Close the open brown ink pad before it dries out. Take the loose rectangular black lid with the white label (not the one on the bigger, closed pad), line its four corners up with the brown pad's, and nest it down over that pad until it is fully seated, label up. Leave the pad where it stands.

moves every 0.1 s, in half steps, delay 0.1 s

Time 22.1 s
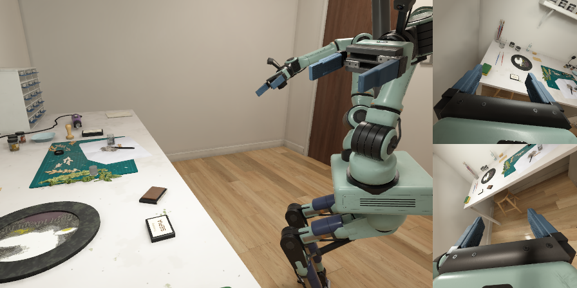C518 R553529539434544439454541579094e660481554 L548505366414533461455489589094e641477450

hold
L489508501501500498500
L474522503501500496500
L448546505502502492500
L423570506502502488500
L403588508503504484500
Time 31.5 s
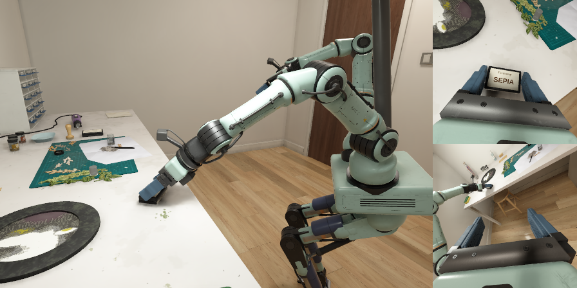C518 R553529539434544439454541579094e660481554 L455581406427567515520500598075e563510415

L500498500501500498500
L500498500
hold
hold
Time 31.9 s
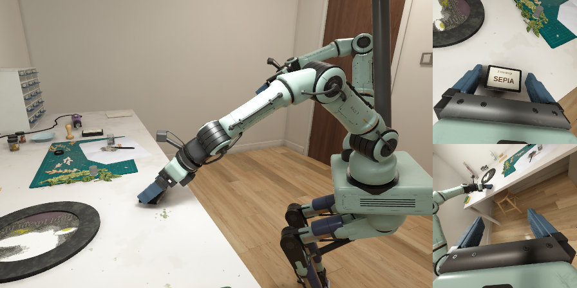C518 R553529539434544439454541579094e660481554 L455582406428568515521500598094e563510415

hold
L506482500
L515462498499500502500
L531436495
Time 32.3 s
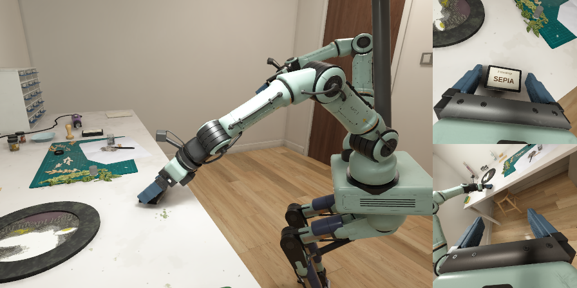C518 R553529539434544439454541579094e660481554 L455581406428568515521500598094e563510415

L544422493
L551418490
L551426490
L545440491
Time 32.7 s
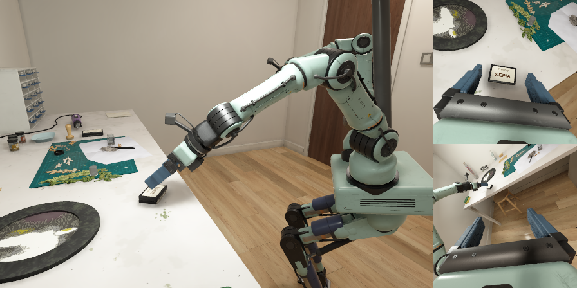C518 R553529539434544439454541579094e660481554 L462569405428567515520500598094e569502416

L536454492
L523472494
hold
hold
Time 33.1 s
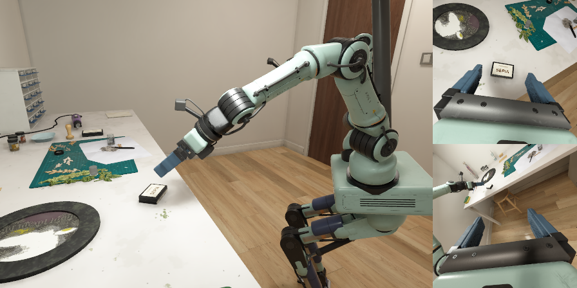C518 R553529539434544439454541579094e660481554 L467562404428568515520500598094e576496417

hold
hold
hold
hold
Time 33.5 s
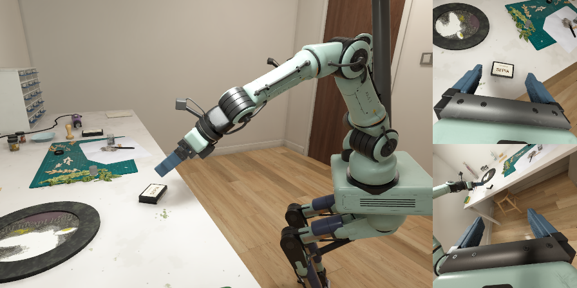C518 R553529539434544439454541579094e660481554 L468562404428568515521500598094e576495417

hold
hold
hold
hold
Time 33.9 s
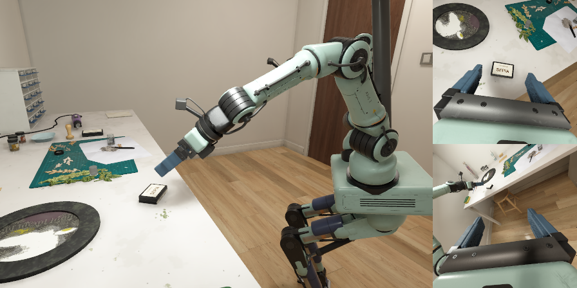C518 R553529539434544439454541579094e660481554 L467562404428568515521500598094e576495417

done
